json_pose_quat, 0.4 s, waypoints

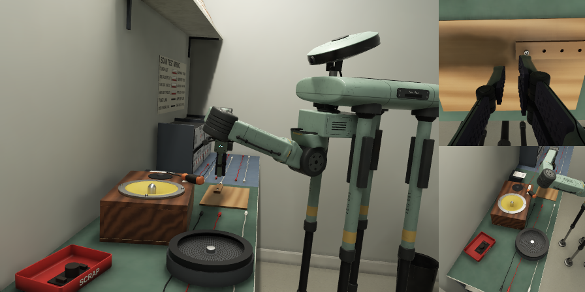R 469 -305 106, 1 0 -100, -36 -93 0, 16. Base. Camera 846 1215 462, -23 -96 -15, -97 22 7
{"arm": {"position": [0.469, -0.305, 0.106], "rotation": [0.001, -0.983, 0.181, -0.004], "gripper": 0.016}, "base": [0.000, 0.000, 0.000]}

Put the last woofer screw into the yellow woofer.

{"arm": {"position": [0.470, -0.306, 0.105]}, "base": [-0.013, -0.032, 0.019]}
